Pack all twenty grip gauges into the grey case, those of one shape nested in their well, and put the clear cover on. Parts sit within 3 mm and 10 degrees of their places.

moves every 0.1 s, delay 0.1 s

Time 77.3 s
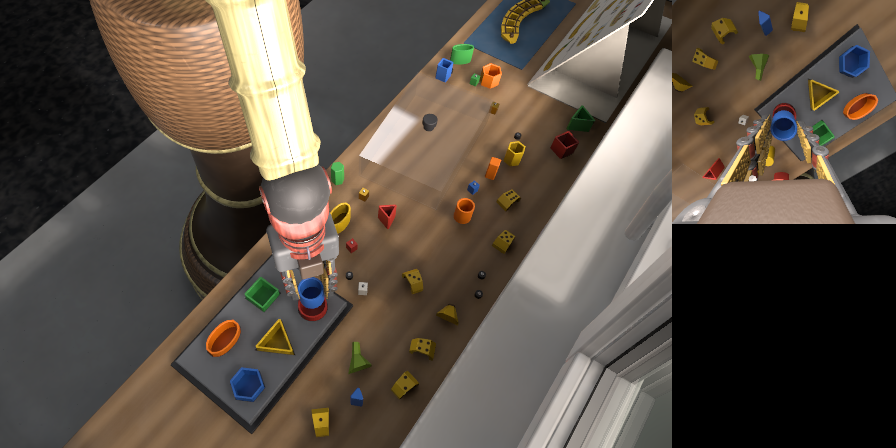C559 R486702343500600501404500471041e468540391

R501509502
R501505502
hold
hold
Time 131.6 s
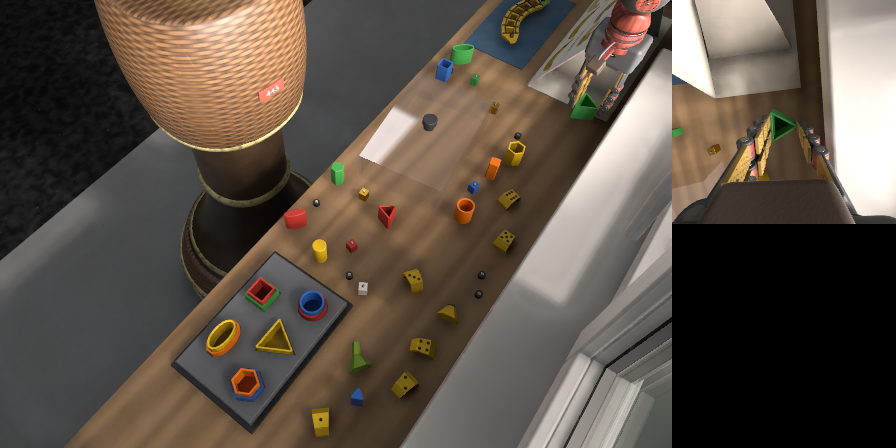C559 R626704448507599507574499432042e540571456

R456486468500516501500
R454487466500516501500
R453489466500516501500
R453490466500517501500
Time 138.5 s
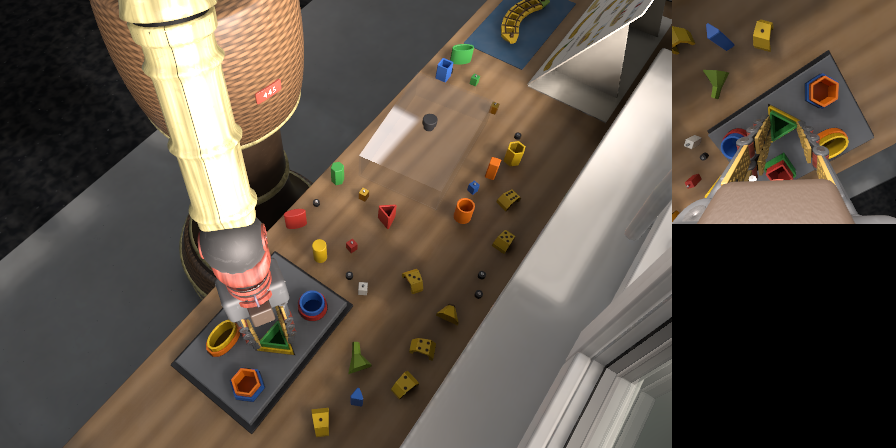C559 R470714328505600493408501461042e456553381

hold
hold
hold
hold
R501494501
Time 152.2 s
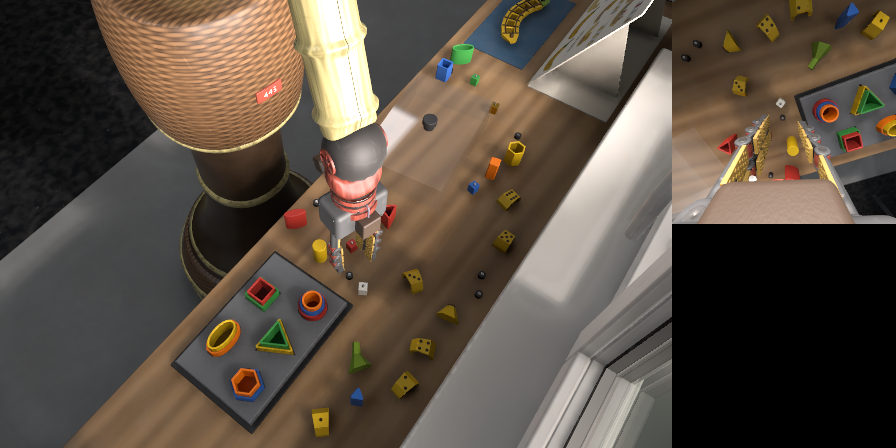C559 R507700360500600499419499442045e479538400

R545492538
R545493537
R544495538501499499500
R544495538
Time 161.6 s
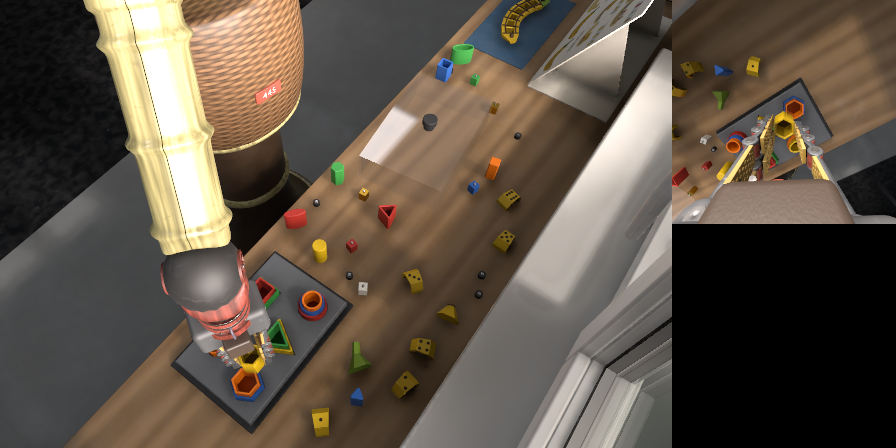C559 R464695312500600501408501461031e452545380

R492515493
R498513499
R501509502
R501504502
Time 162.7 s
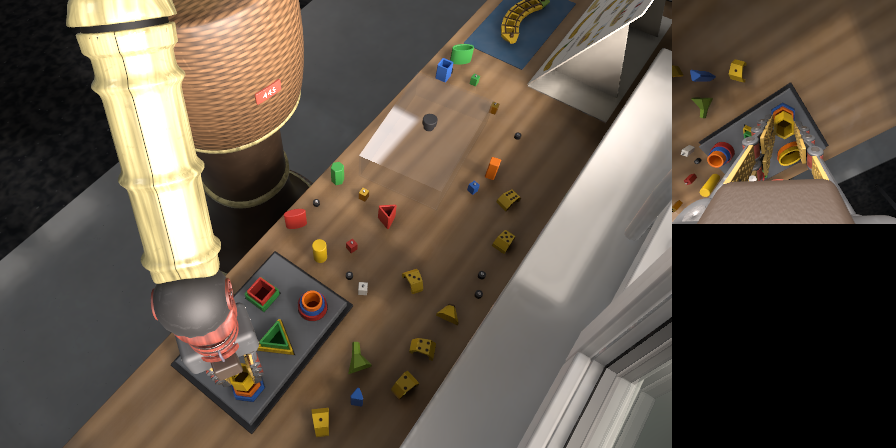C559 R461702309500600500408500461031e450553376

R501498502
hold
hold
R500498502
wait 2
R500500501500501500500
R500502502
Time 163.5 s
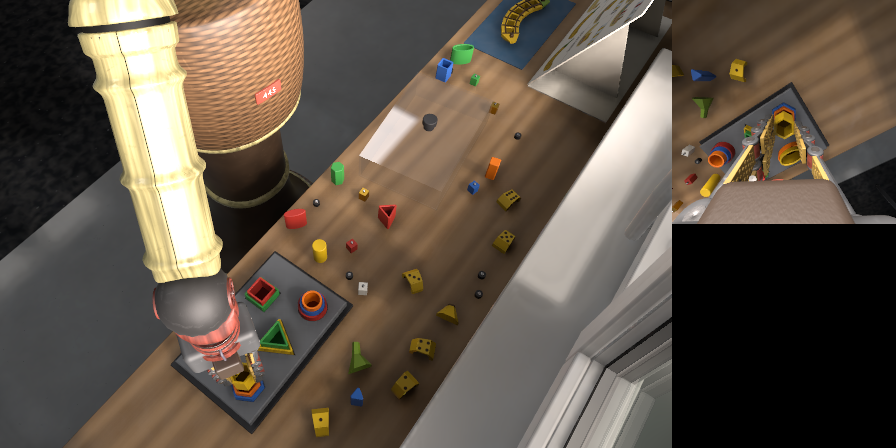C559 R461702309500600500408500461031e450553376

R499504502
R500506502
R500509501
R500511501499500500500
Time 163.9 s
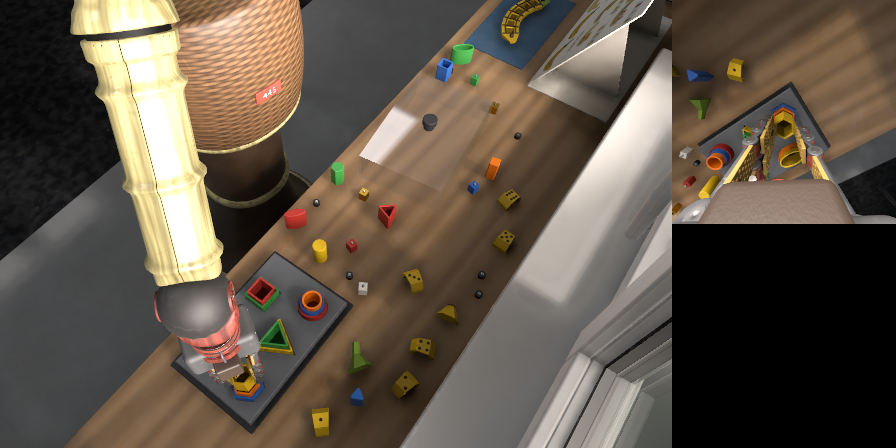C559 R461705309500600501408500461031e450554376

R500512501
R500513501
R500510501
R500505501
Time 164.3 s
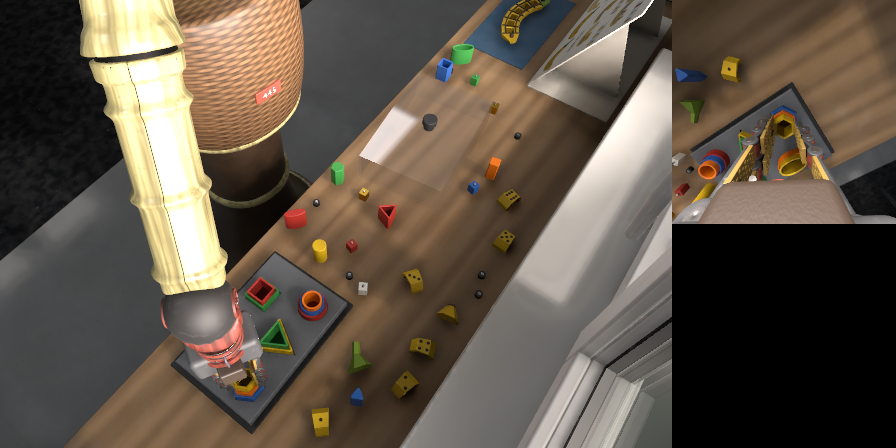C559 R461711309500600500408500462031e451559374

hold
R500499502
hold
hold
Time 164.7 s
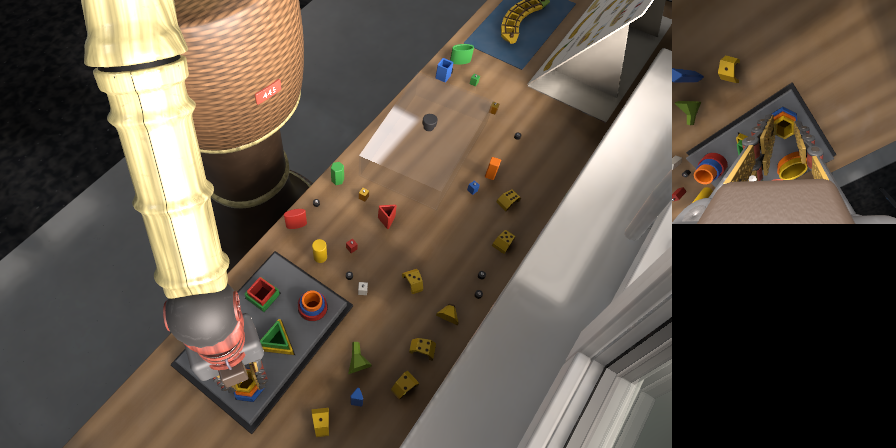C559 R461712309500600500408500461031e451560374

R500499502500500500511
hold
hold
hold
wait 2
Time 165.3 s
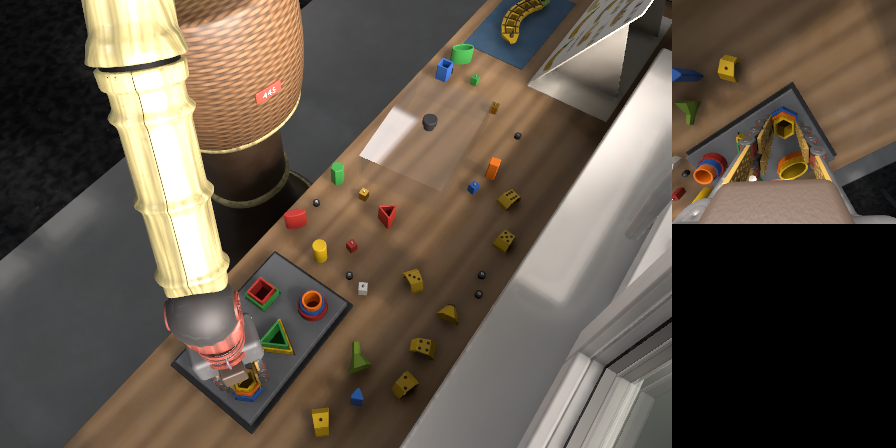C559 R461712309500600500408500461041e451560374

hold
hold
R500493501
R501485503
R505479510
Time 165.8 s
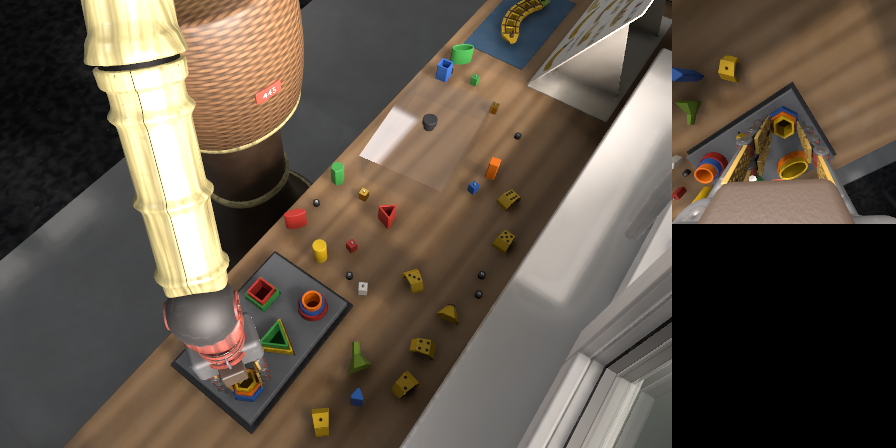C559 R461711309500600500408500461042e451560374

R512478522500498500500
R518481534500497500497
R523484543500496500500
R526486548501495500500
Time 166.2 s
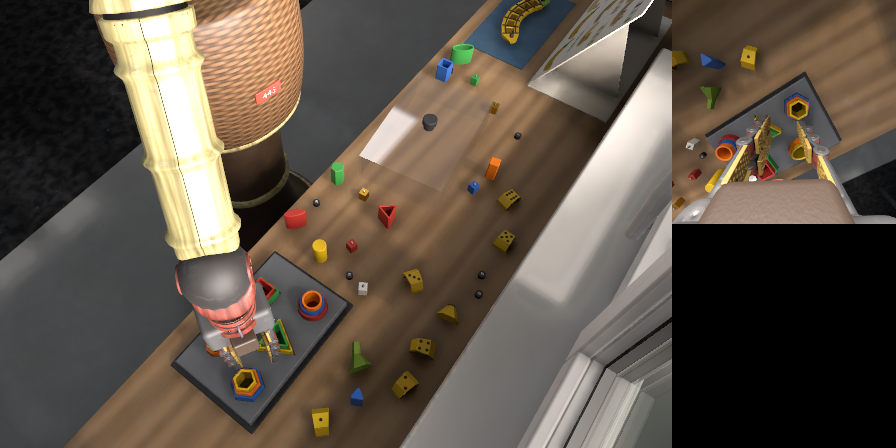C559 R466704319500600499409500459042e453550379

R526488550501495500500
R526490550501495500500
R527491550501495500500
R527492550501495499500
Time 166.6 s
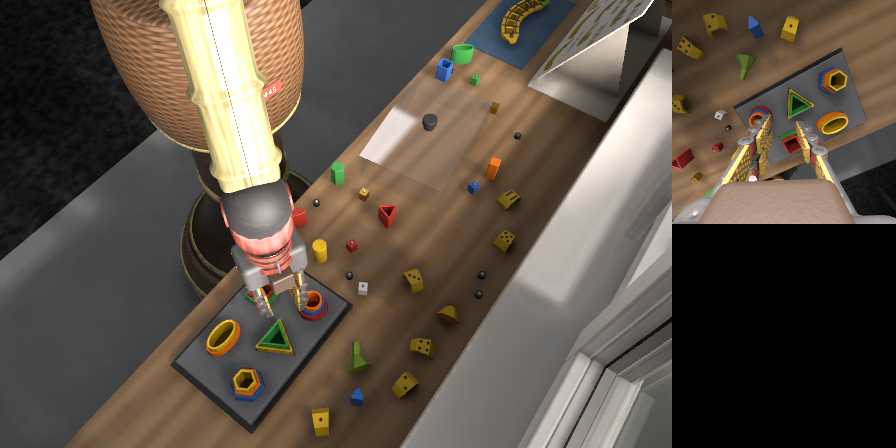C559 R477700339500600499412499452039e460540388

R527493551501496499500
R526494551501496500500
R527494551501495500500
R527495550501495500500
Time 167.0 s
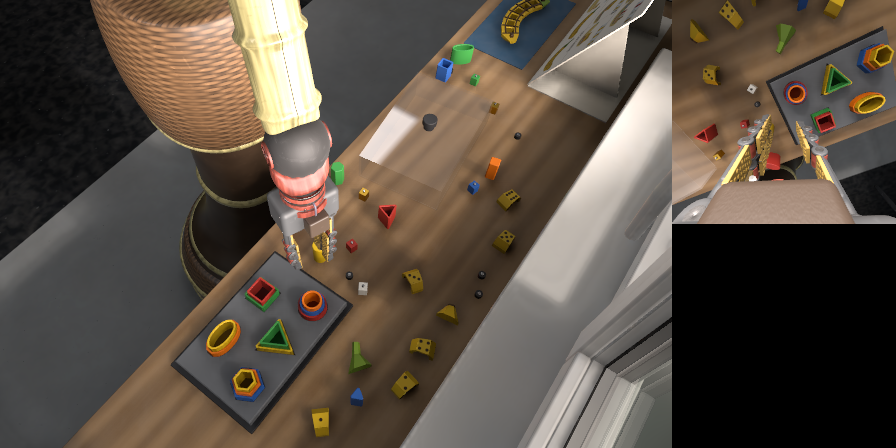C559 R488697360499600499415499447039e468533398

R527495550501495499500
R527496550501495499500
R527496550501495499500
R526497550501495500500
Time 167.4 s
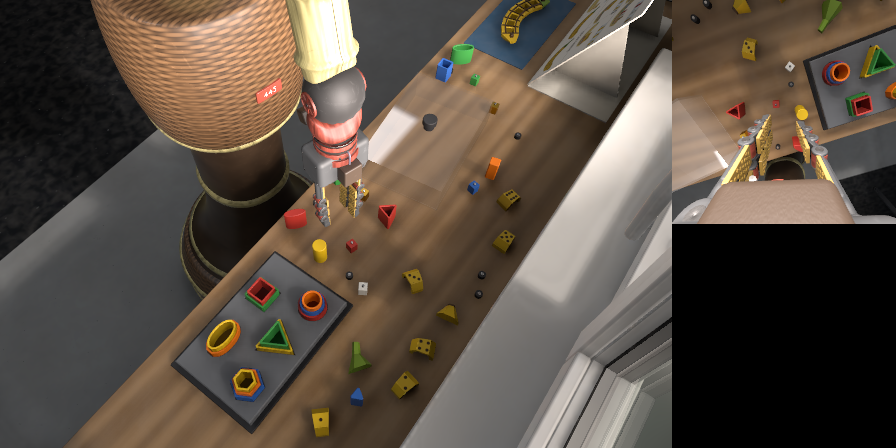C559 R500696380500600499419499441039e477529409

R527497550500495500500
R527497549501495499500
R526498550501495499500
R526498549501495499500
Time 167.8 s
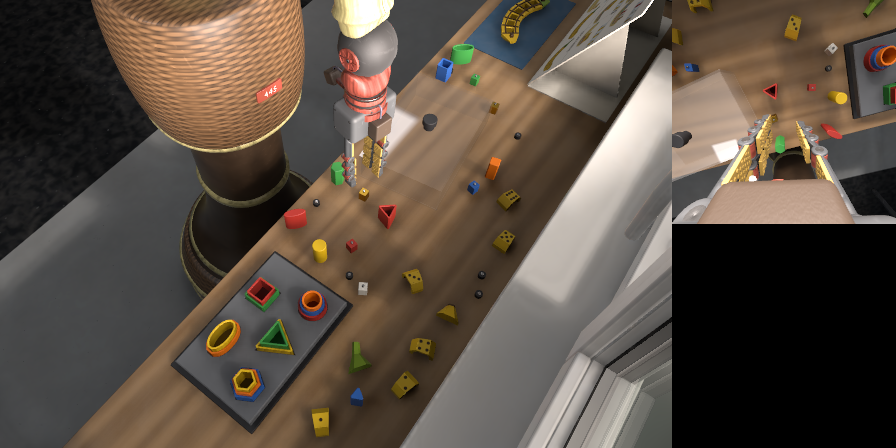C559 R511695401500600499424499435039e487527421

R526499550501495500500
R527499549501496499500
R527499549501496499500
R527499549501495499500
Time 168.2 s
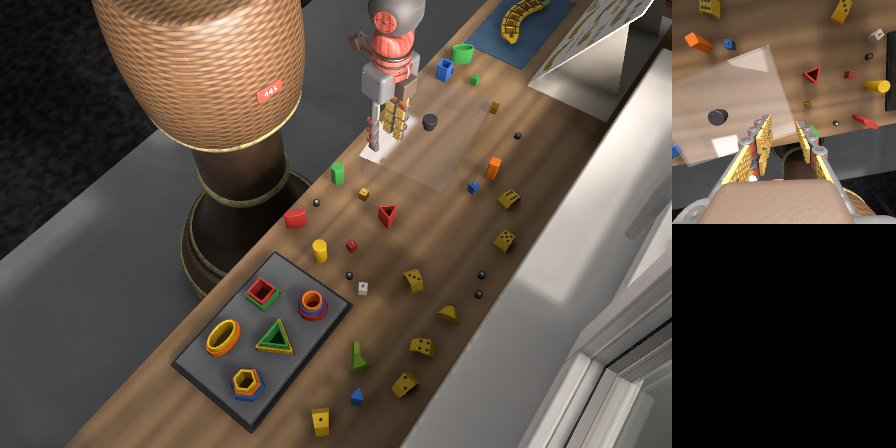C559 R522695421499600499428499431039e496526435

R527500549501495499500
R527501549501495499500
R527501549501495499500
R527501549501495499500
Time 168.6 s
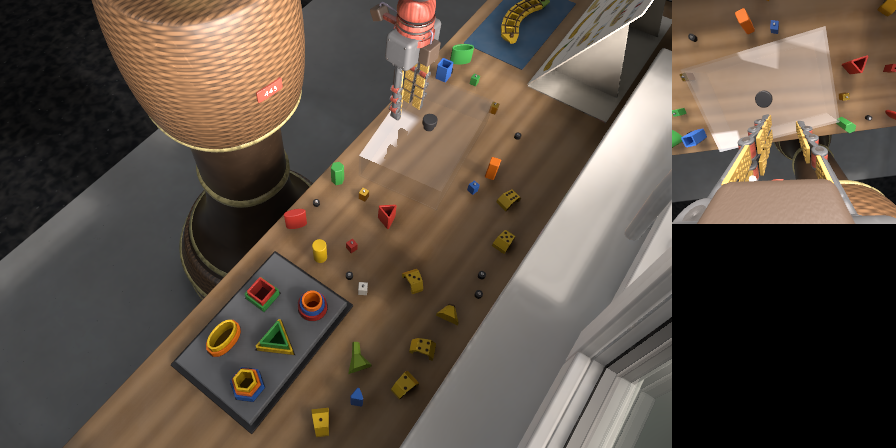C559 R533696442500600499433499426039e503526449

R527502549501495500500
R528503549501495500500
R528504550502495499500
R527505550502495499500
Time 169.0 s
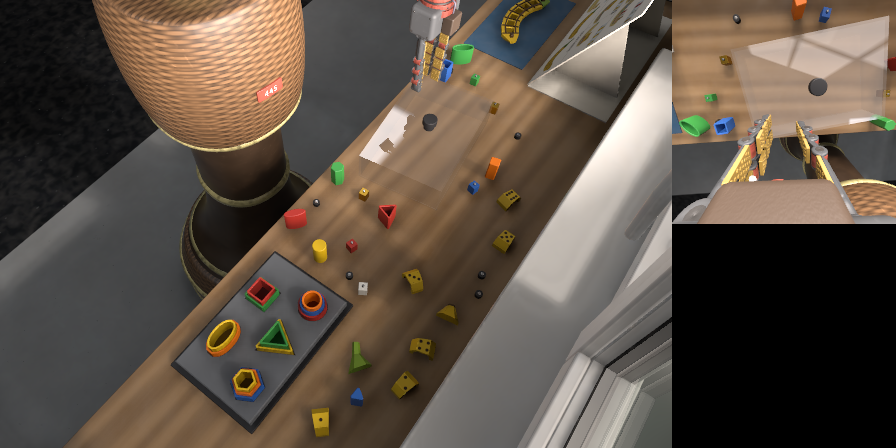C559 R544698462499600498439498421039e510529464

R527506549501496499500
R526508547501496499500
R524510545501496500500
R520512537501496500500
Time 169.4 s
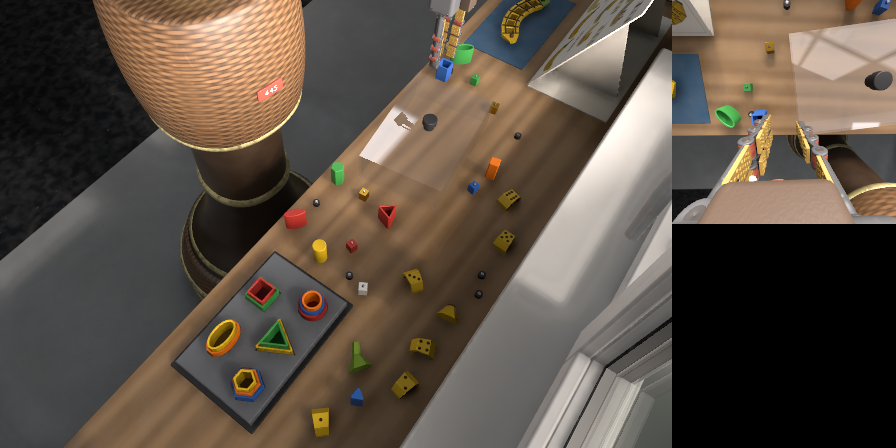C559 R555701482500600499444499417039e515534478

R515514527501497499500
R508515515
R503514506
R500511501
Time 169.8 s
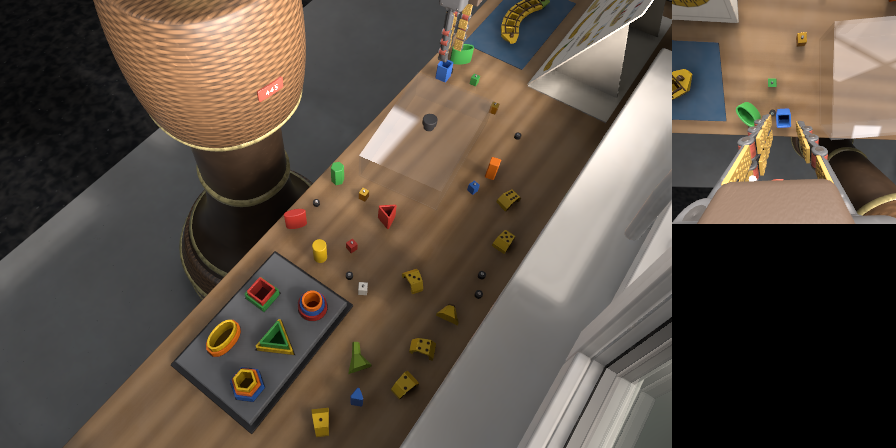C559 R560707492500600499447499415039e520541485

R499506500
R499503500
hold
hold
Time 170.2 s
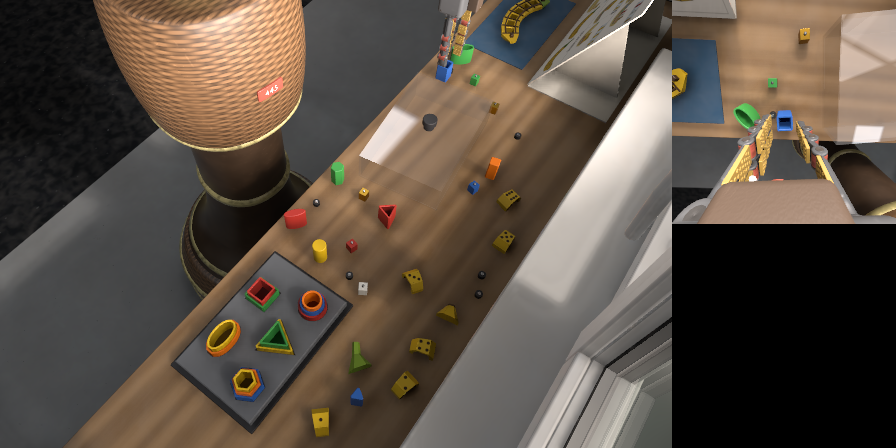C559 R560711492500600500447500416039e521544486

hold
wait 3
R498498499
Re507502499
R498498499
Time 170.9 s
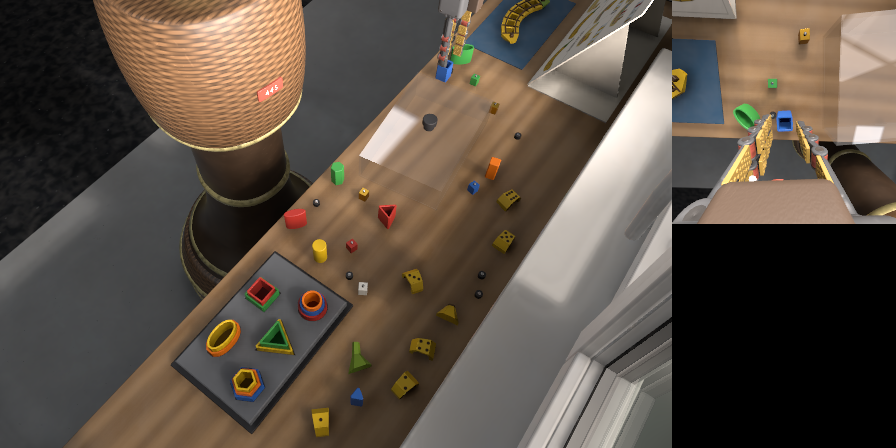C559 R560711492500600500446500416039e521544486

hold
hold
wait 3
R498503500
R498507500
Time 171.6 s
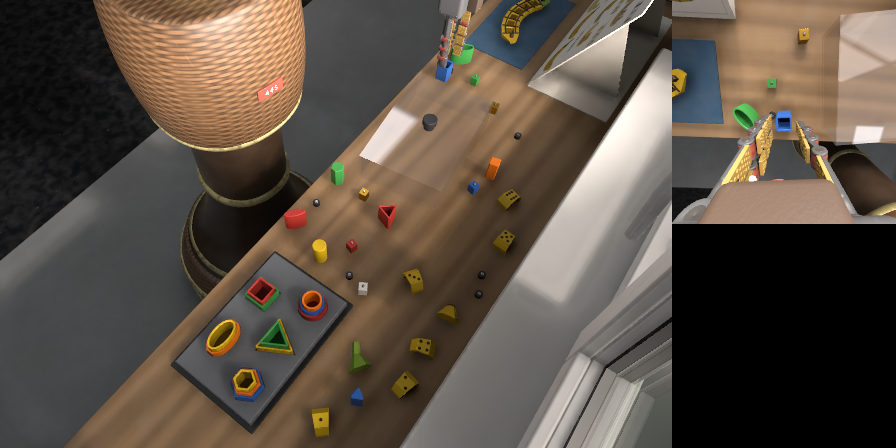C559 R560711492500600500446500416039e522544486

R497511500
R498511500
R498508500
R499503500
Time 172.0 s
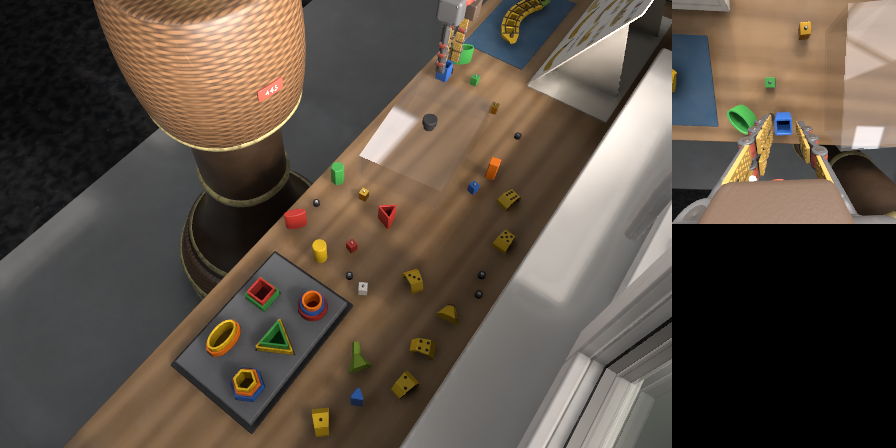C559 R560716492500600500446500416039e524547486

hold
hold
R499498500500500500461
R499499500
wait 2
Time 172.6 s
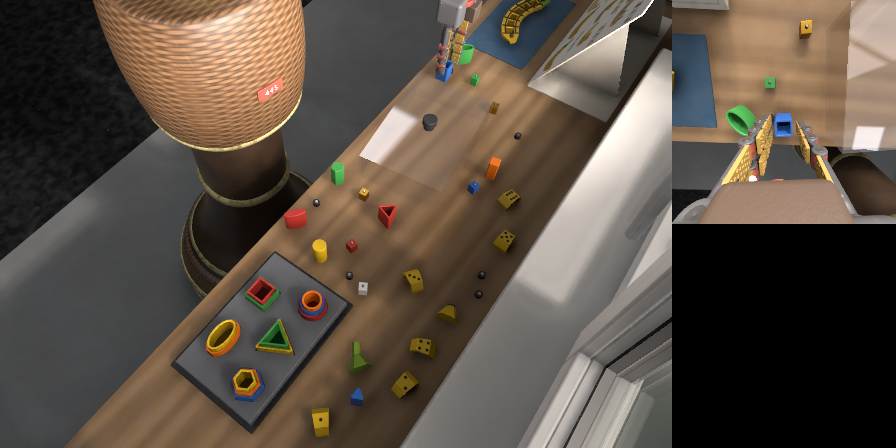C559 R560716492500600500446500416039e524549486

hold
hold
hold
hold
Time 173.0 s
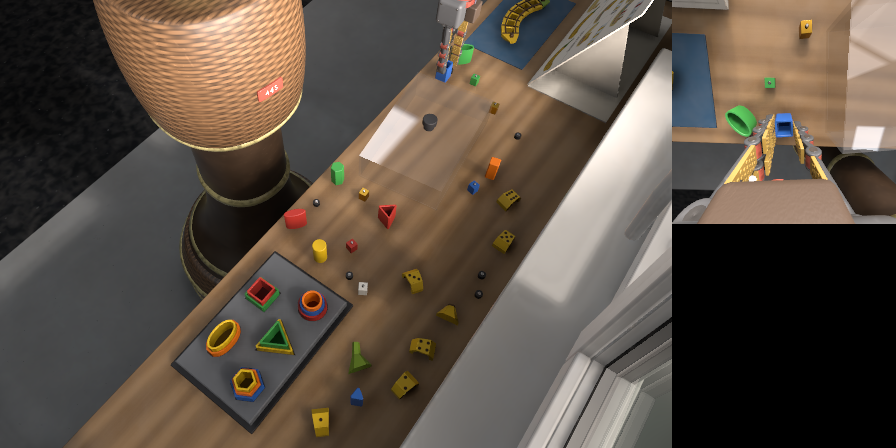C559 R560716492500600500446500416028e524549486

R499496500
R499488500
R499478500
R499467500
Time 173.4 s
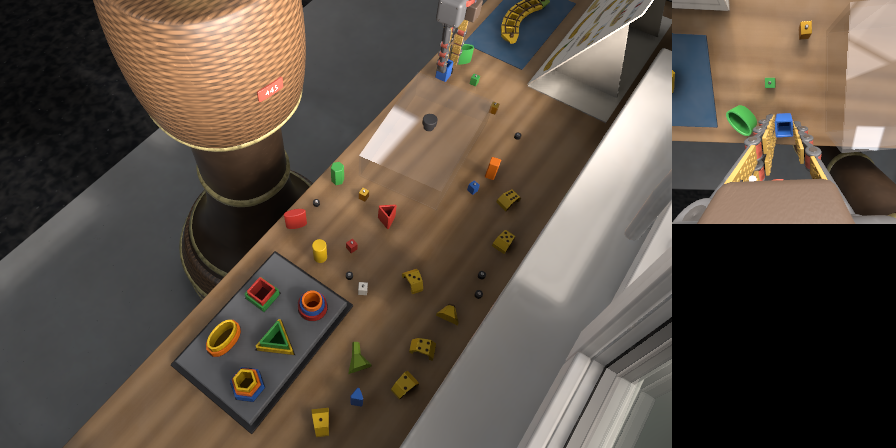C559 R560715492500600500446500416027e524547486

R497460499
R494462494
R489470485
R481478473
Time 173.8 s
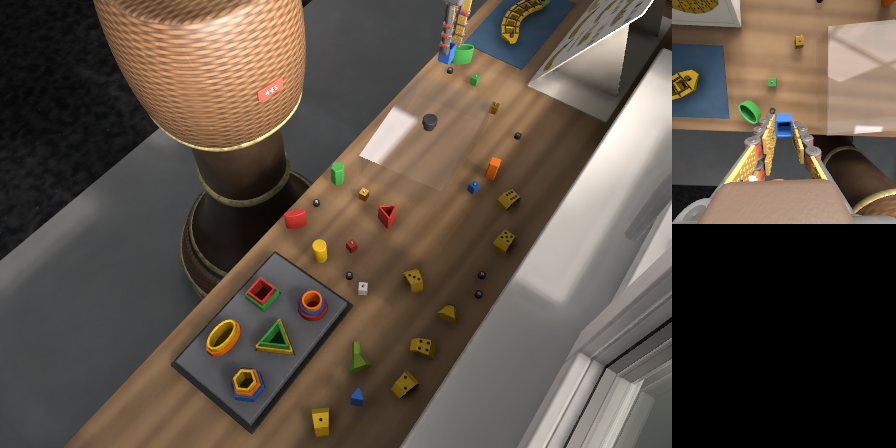C559 R559701491501600500446500416027e517535484

R474481463500501500500
R469484456
R467487453500501501500
R466489453499501501500
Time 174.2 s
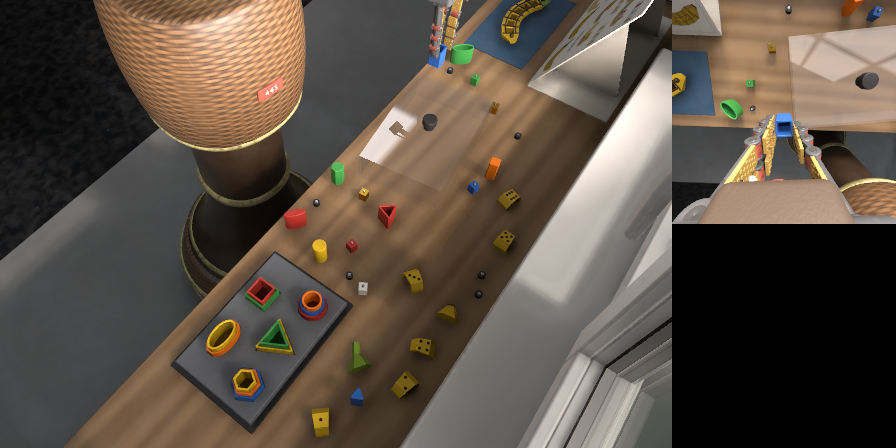C559 R550693477501600501446501416027e510527475

R466491453
R466492454
R466493453499501501500
R466493452
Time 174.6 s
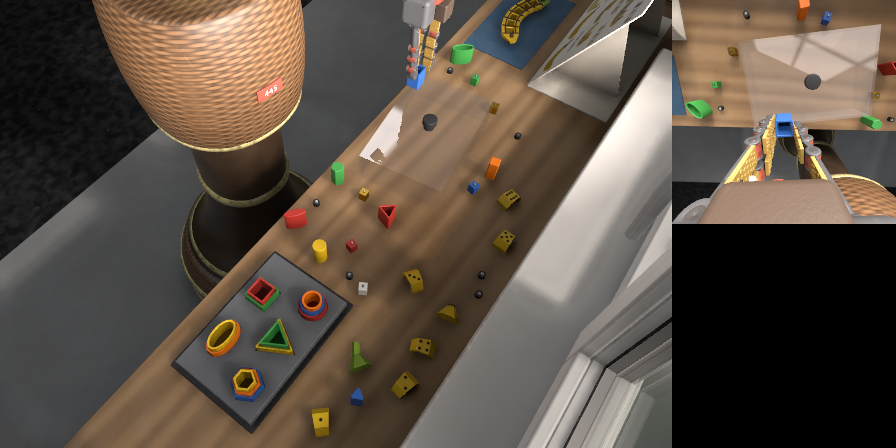C559 R537690457501600501445501416027e503521462

R466494452
R466495452499501500500
R466496452
R466497452499501501500
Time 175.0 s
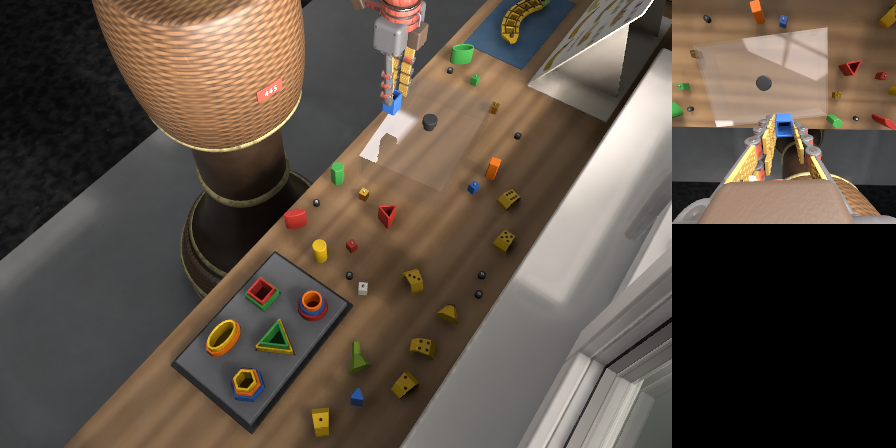C559 R523688437501600501444501417027e495518448

R466497452499501501500
R466498452
R466498452
R466499452499501501500
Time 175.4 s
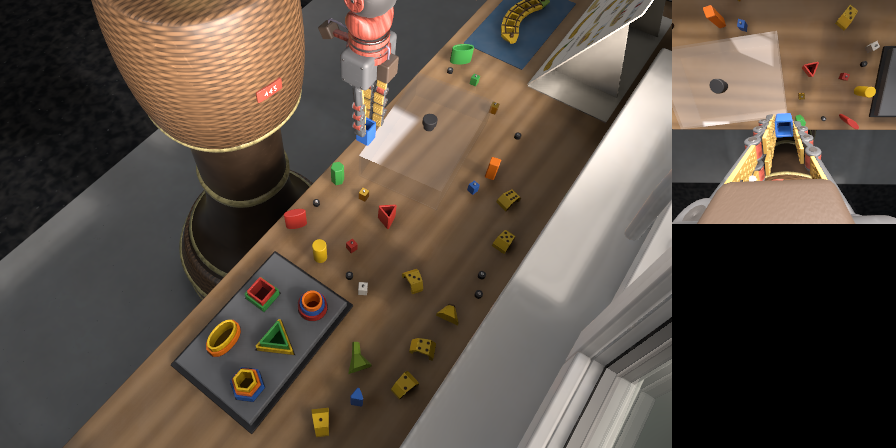C559 R510687418501600501443501418027e486518434

R466500452
R466501451
R466501451
R467501451499501501500
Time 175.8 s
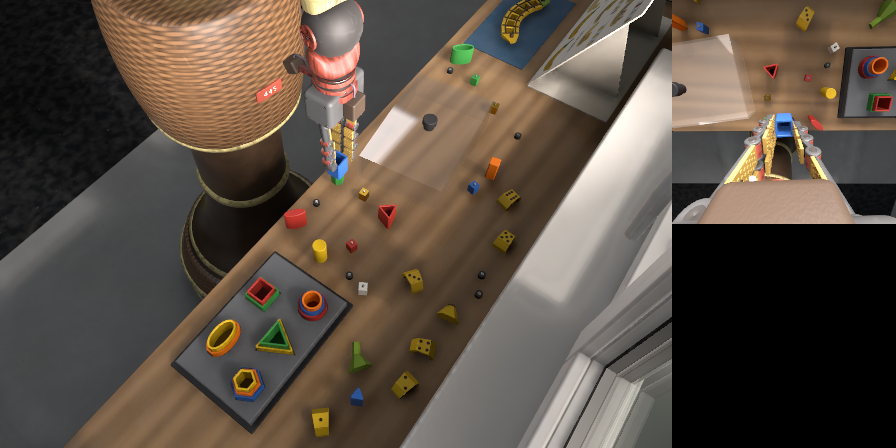C559 R497687398501600501442501418027e476519422

R466502452
R466504452498501501500
R466505452
R467506452499501500500
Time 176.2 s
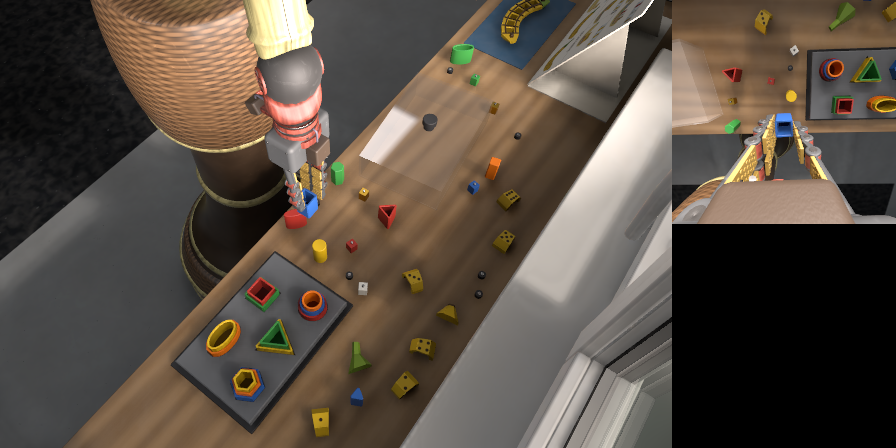C559 R483689378501600501441501419027e466522410

R468507452
R469511455499501501500
R472513459
R479515469
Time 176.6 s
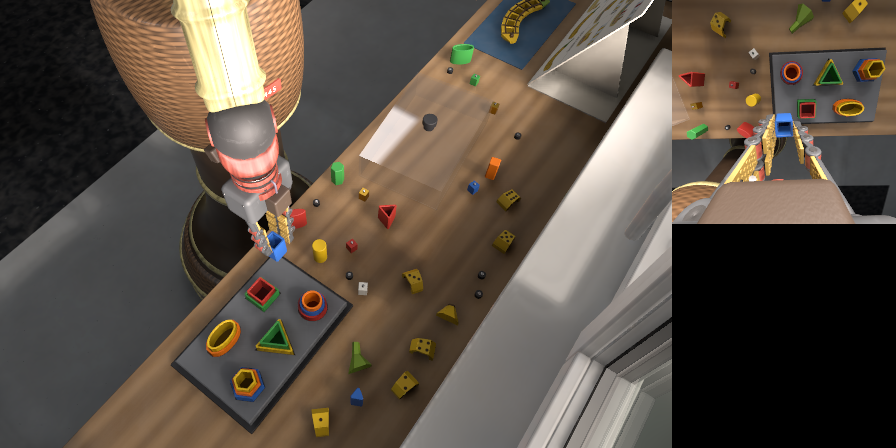C559 R470692359501600501440501420027e457528399

R487516480
R494516492
R498514499
R500509501
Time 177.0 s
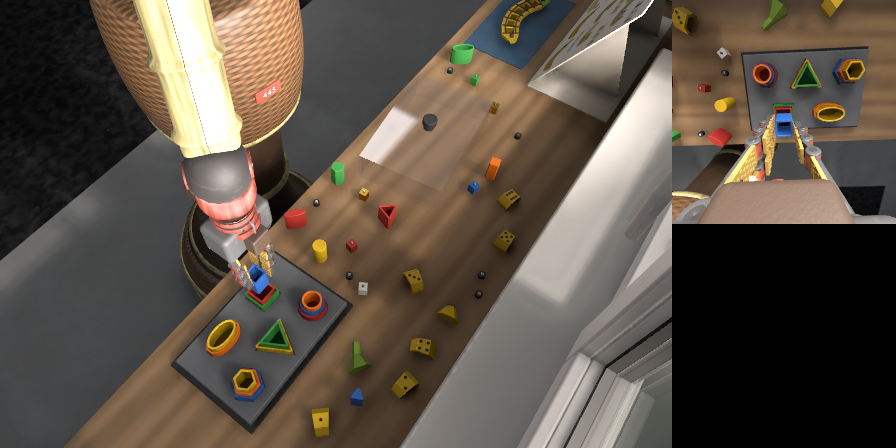C559 R464699349500600500440500420027e454535392

R500505501
R500501500
hold
hold
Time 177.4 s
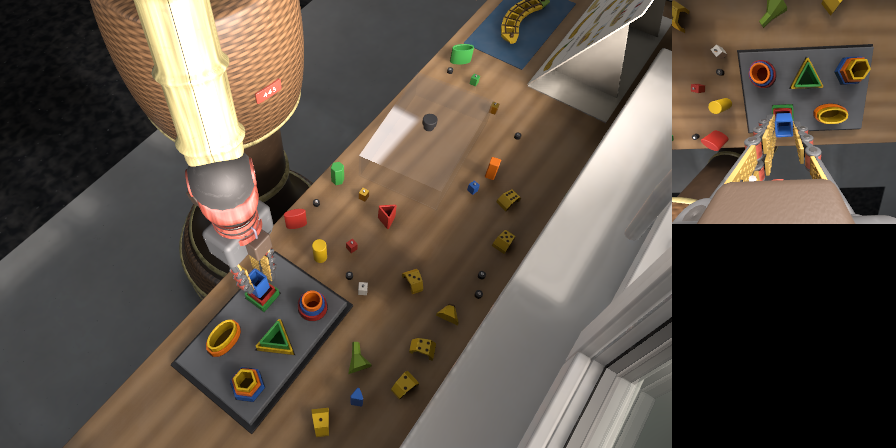C559 R464702349500600500440500420027e454537390

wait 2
R501498502
hold
R501498502
R501499502
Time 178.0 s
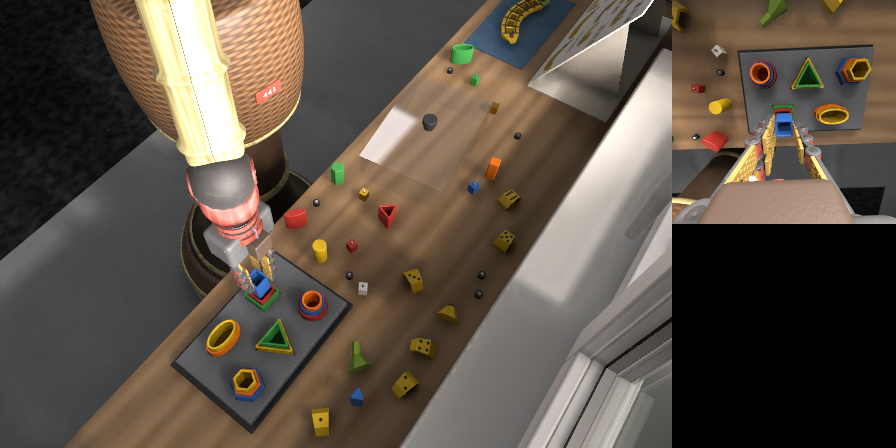C559 R464702349500600500440500420027e454537391

hold
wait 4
R500499501500501500500
R500501501
R500504501
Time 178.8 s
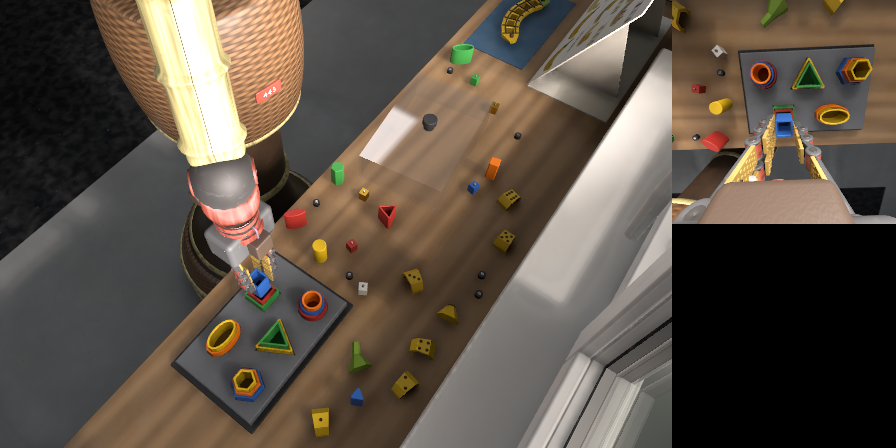C559 R464703349500600500440500420027e454538390

R500506502
R500509502
R500511502
R500513501
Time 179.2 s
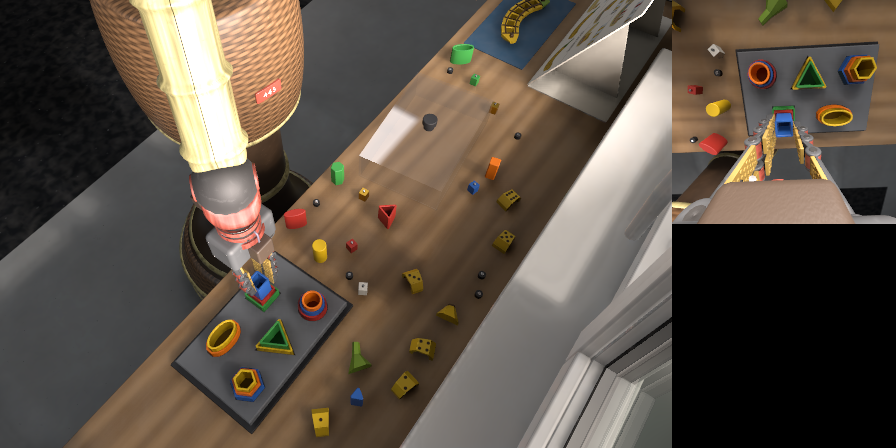C559 R464706349500600500439500420027e455540389

R500513501
R500510502
R500505502
hold
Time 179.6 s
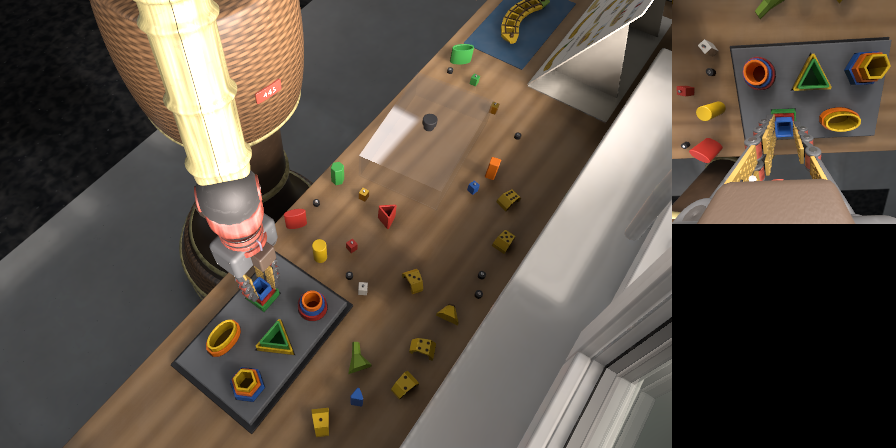C559 R464712349500600500439500420027e455545387

hold
hold
R500499501500500500511
hold
hold
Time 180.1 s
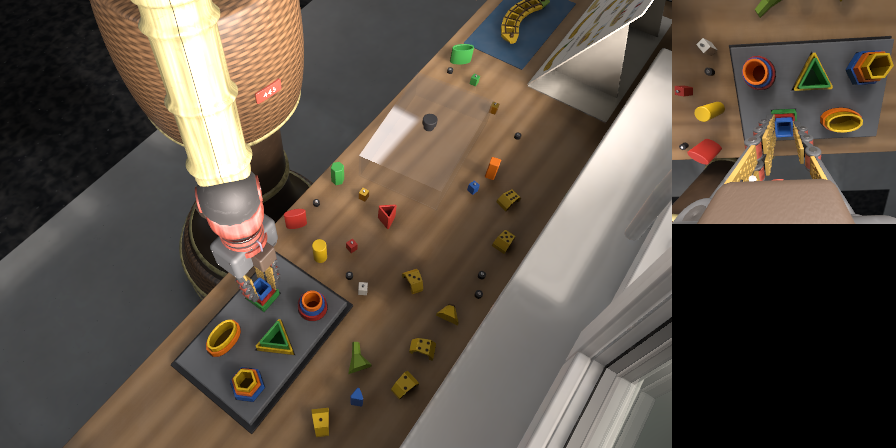C559 R464712349500600500439500420027e455545386

hold
hold
hold
hold
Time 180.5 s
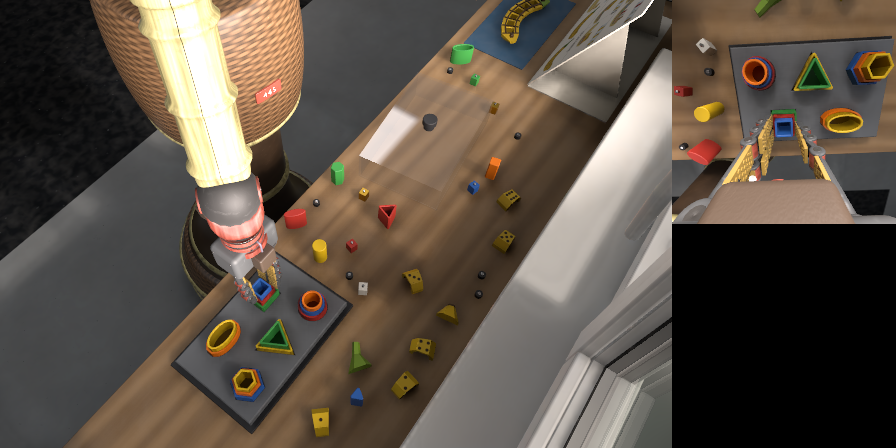C559 R464712349500600500439500420038e455545386

hold
R501493502
R503485504500499500500
R511479509500496500500
R523477518500492500500
